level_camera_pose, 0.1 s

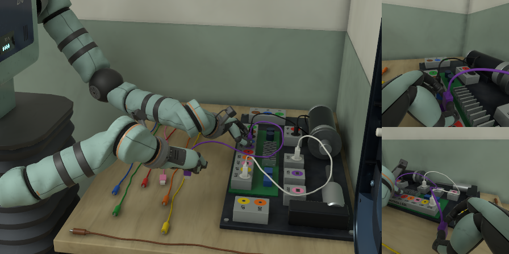R 0 553 1036, 11 74 67, 99 -1 -16, 5, tips 15 26 90, 15 50 92, 5 38 53. L 160 593 1259, 75 66 -5, -12 5 -99, 4, tips 18 -27 91, 15 -51 92, 6 -37 53. Base. Camera 1484, 0 40 92, 100 -1 0
R500638509511574567599499484005t500500500i500500500m500500500 L540648565575566495488505401004t500500500i500500500m500500500 B500500500

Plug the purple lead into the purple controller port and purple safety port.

R500638509511574567599499484000t502519489i504483488 L540649564575566495488505401000t501478485i505522483
